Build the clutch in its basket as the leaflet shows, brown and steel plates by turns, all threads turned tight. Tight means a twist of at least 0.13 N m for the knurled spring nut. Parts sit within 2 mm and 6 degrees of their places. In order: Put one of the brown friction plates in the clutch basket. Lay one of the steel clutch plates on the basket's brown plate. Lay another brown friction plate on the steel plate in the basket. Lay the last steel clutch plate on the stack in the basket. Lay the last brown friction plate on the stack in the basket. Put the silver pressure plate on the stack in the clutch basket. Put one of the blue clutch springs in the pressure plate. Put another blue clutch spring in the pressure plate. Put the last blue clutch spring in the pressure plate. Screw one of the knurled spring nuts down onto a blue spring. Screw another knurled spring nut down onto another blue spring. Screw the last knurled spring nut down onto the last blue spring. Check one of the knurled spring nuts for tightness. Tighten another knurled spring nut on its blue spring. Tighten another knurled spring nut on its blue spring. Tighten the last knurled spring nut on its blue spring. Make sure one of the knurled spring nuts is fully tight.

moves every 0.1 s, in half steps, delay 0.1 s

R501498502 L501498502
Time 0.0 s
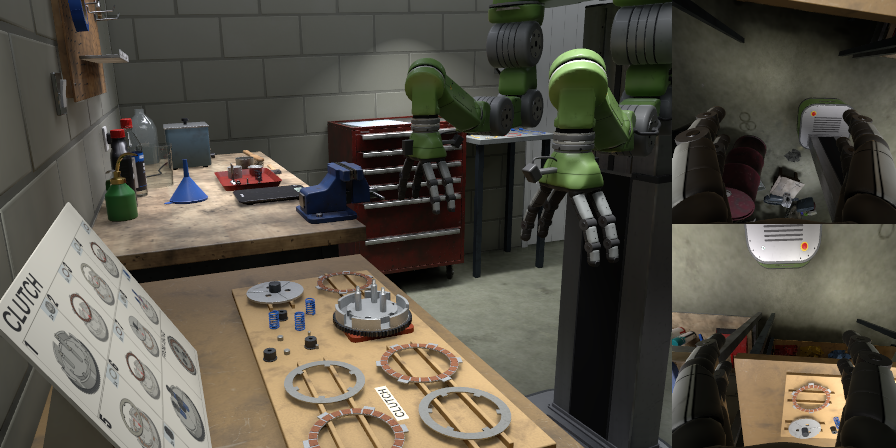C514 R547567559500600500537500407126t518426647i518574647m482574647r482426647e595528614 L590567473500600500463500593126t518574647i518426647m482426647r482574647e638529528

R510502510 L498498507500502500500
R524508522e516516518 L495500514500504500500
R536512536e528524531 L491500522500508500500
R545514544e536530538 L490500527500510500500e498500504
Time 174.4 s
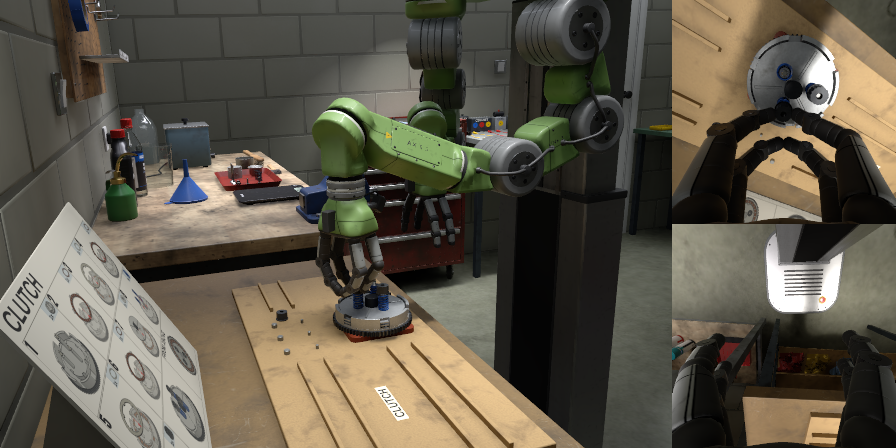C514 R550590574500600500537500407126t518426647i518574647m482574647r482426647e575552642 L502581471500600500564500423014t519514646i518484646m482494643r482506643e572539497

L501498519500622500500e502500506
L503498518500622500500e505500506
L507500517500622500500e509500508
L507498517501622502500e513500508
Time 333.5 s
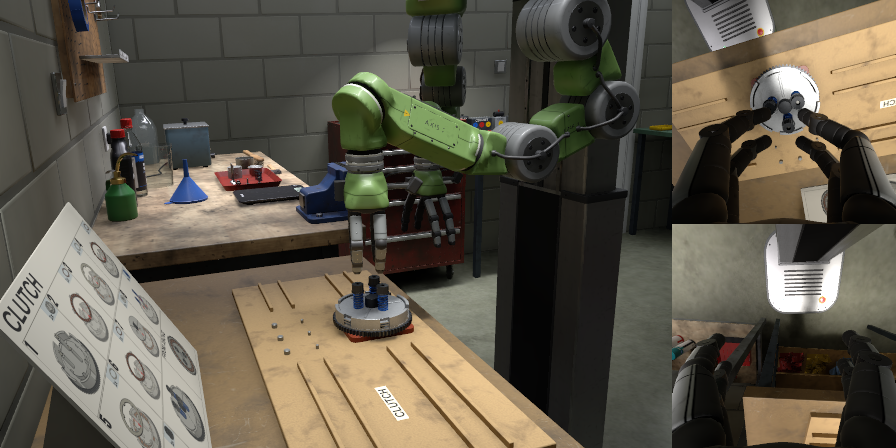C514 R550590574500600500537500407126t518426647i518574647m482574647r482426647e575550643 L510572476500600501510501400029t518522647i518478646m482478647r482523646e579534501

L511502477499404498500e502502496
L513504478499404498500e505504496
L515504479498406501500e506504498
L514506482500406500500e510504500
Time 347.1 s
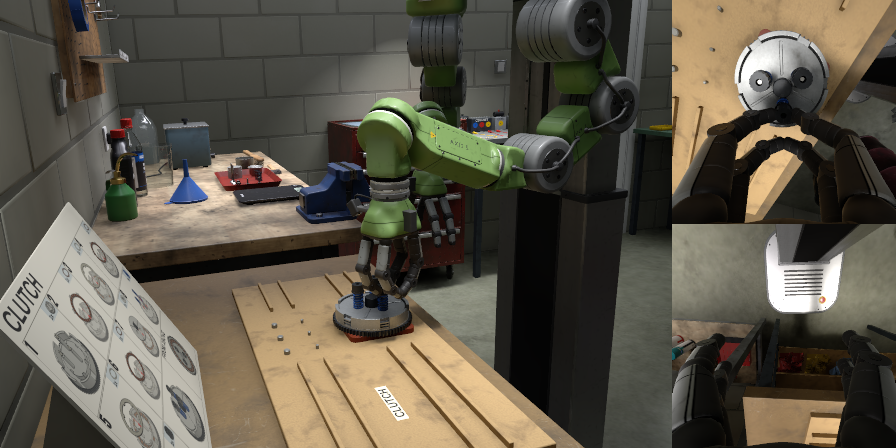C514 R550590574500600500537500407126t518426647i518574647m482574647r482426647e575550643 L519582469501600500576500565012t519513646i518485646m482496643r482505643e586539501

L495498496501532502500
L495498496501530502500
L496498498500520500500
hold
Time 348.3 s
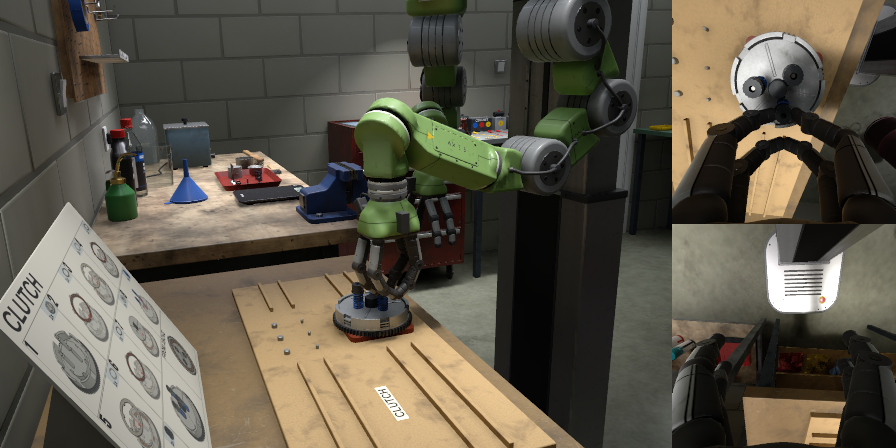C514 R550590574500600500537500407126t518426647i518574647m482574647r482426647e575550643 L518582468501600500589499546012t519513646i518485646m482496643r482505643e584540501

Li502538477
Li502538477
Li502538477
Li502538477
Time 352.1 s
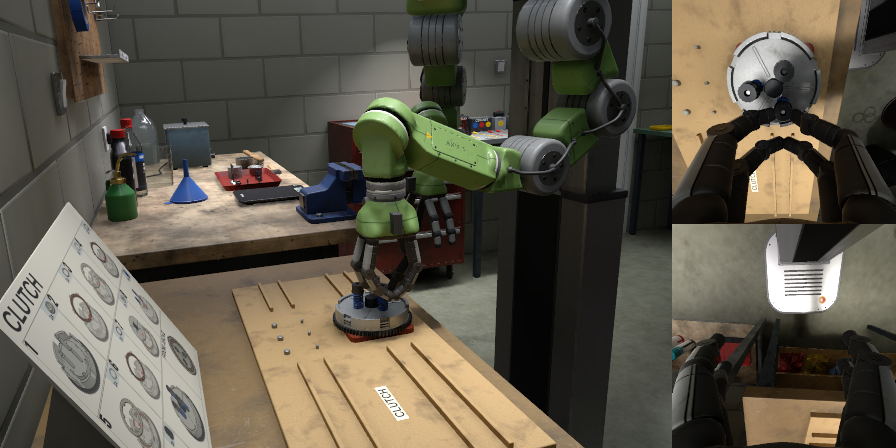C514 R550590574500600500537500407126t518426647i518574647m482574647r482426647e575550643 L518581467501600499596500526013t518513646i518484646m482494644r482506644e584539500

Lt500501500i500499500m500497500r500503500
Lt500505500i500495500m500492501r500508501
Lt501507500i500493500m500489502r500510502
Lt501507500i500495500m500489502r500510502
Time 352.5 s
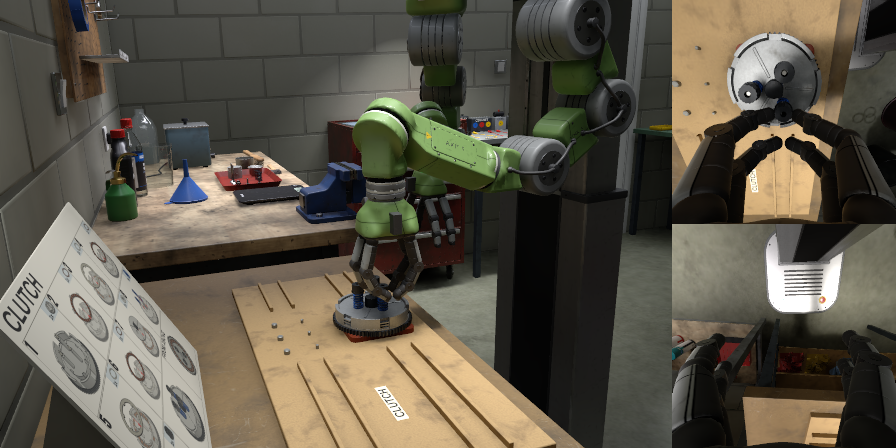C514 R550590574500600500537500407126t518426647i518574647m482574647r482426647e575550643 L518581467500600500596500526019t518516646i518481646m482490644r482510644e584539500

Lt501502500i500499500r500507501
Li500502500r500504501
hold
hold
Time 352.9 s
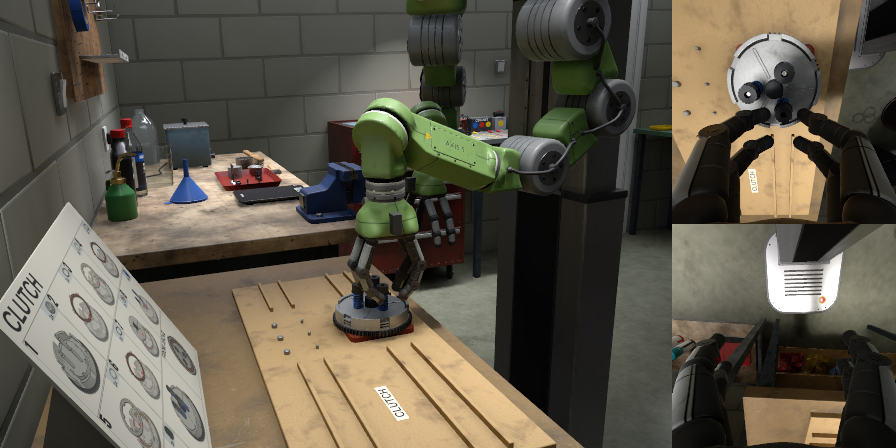C514 R550590574500600500537500407126t518426647i518574647m482574647r482426647e575550643 L518582467501600500596500526027t519521646i518478646m482480646r482520646e584539500

hold
hold
L500476503t500504500i500497500m500496500r500504500
L493456508501498502500t500509500i500491500m500490500r500509500
L469446528501488502500t500513500i500487500m500487500r500513500
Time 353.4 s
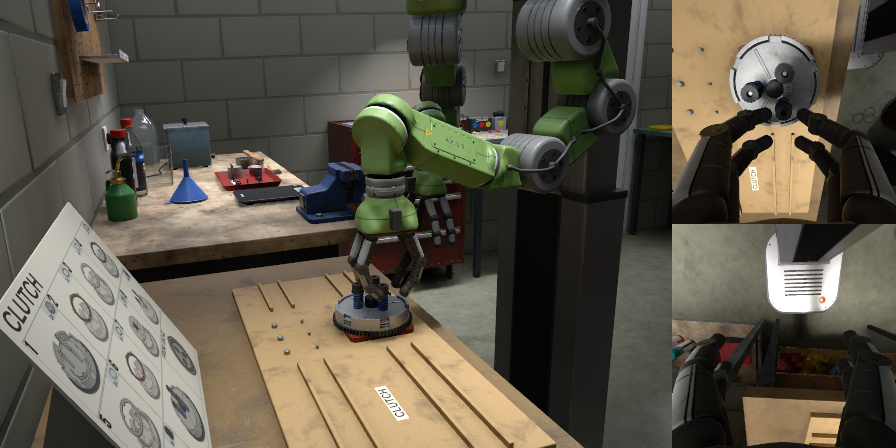C514 R550590574500600500537500407126t518426647i518574647m482574647r482426647e575550643 L517578468500600500596500526029t519523646i518478646m482478646r482522647e584539500

L444450549500476500500e459464495
L423454561500468500500e443472497
L417460566500464500500e436474500
L416468569500464500500
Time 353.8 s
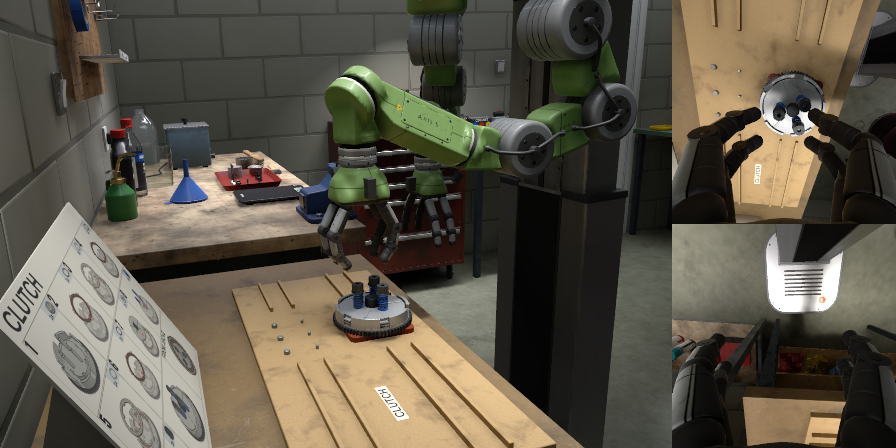C514 R550590574500600500537500407126t518426647i518574647m482574647r482426647e575550643 L505569478500600500590500543052t519534646i518466646m482467646r482533647e576531500

L421474568500466500500
L436484555501472502500
L455492540501478502500
L475498521
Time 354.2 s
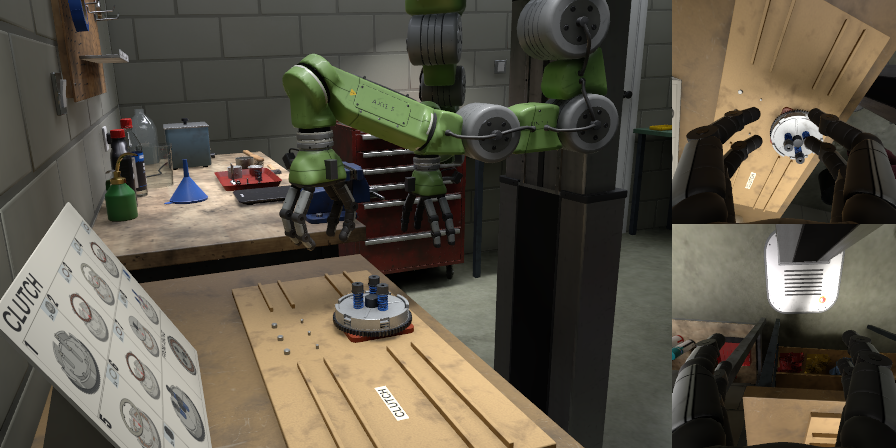C514 R550590574500600500537500407126t518426647i518574647m482574647r482426647e575549643 L490565490501600500579499562052t519534646i518466646m482466646r482534647e563525501

hold
hold
hold
hold
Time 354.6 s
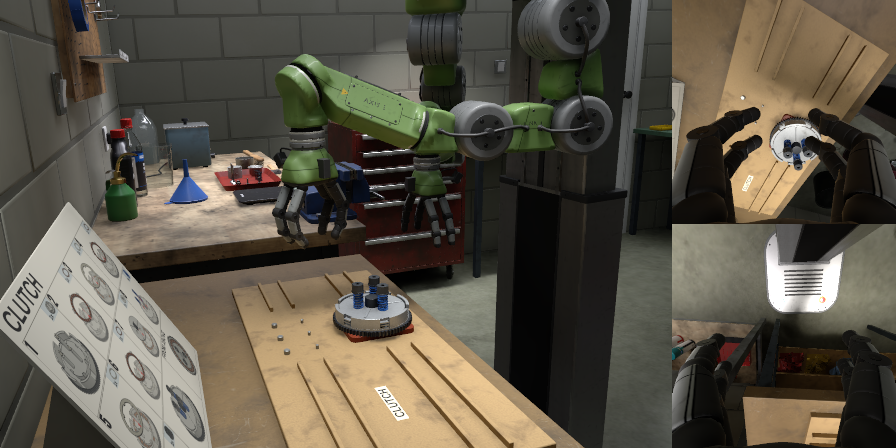C514 R550590574500600500537500407126t518426647i518574647m482574647r482426647e575549643 L488564492501600500577499564052t519534646i518466646m482466646r482534647e561524502

hold
L504500499
hold
hold
hold
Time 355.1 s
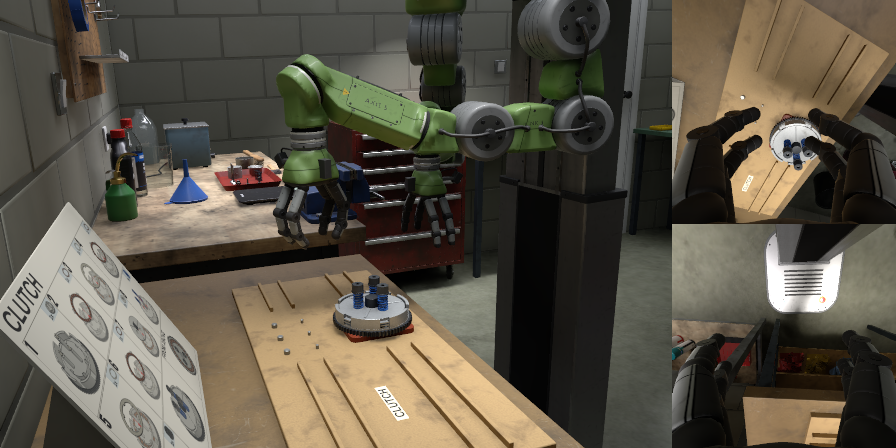C514 R550590574500600500537500407126t518426647i518574647m482574647r482426647e575549643 L488565492501600500577500564052t519534646i518466646m482466646r482534647e561524502

hold
hold
hold
hold
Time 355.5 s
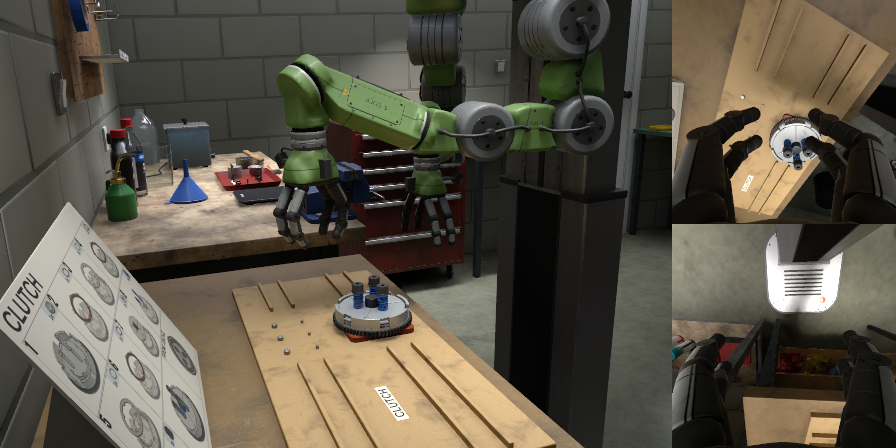C514 R550590574500600500537500407126t518426647i518574647m482574647r482426647e575549643 L488565492501600500577500564052t519534646i518466646m482466646r482534647e561524502

hold
hold
hold
hold
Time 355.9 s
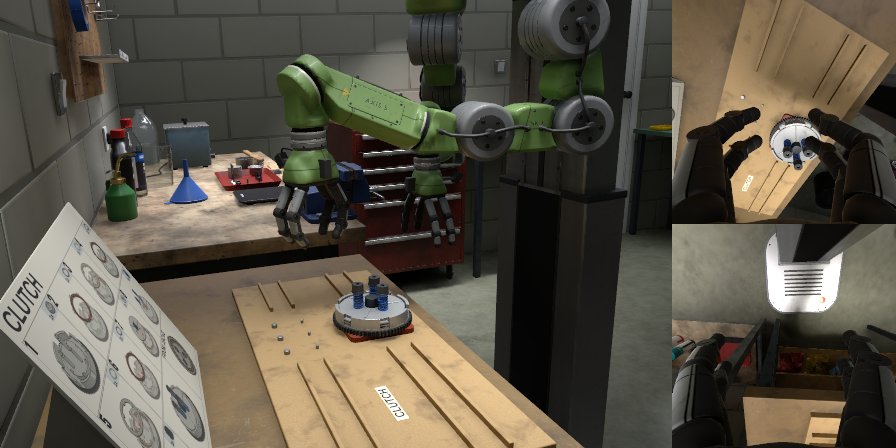C514 R550590574500600500537500407126t518426647i518574647m482574647r482426647e575549643 L488565492501600500577500564052t519534646i518466646m482466646r482534647e561524502

done
